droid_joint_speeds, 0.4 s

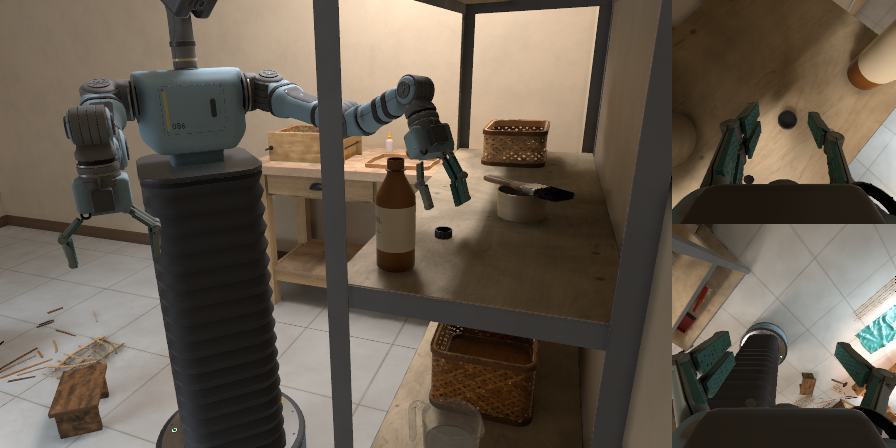R joints 70 0 45 0 -115 0, 553 -212 1126, 0 0 -100, 0 -100 0, 120. L joints 71 22 43 17 -85 -18, 644 393 1174, 53 -1 -85, -4 -100 -1, 62. Torso joints 487. Camera 1443 -146 1454, -88 34 -33, 37 93 -4

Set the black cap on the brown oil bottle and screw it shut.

[0.01, 0.00, -0.02, 0.00, 0.01, 0.00, 0.00, 0.01, -0.03, -0.18, -0.03, 0.14, 0.01, 0.49, 0.000]
